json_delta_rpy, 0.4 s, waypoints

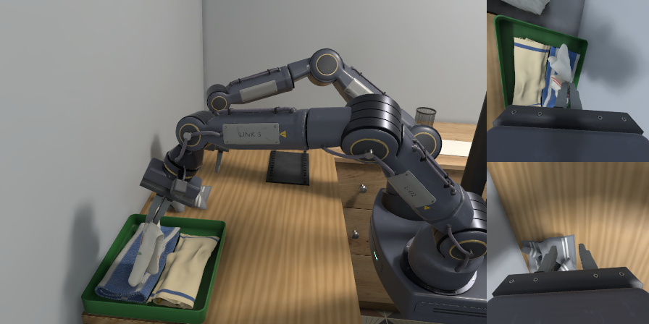R 660 -192 75, 14 0 -99, -99 1 -14, 42. L 690 248 180, 44 5 -90, 89 11 45, 3. Base. Camera 418 987 706, 10 -88 -46, -99 -13 2

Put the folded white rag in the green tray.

{"right": {"position": {"x": 0.0, "y": 0.1, "z": 0.0}}, "left": {"position": {"x": 96.7, "y": 8.7, "z": -12.2}, "rotation": {"roll": 2.3, "pitch": -15.1, "yaw": -7.6}, "grip": 0.05}, "base": {"forward": 0.0, "left": -0.2, "turn_left": 0.0}}
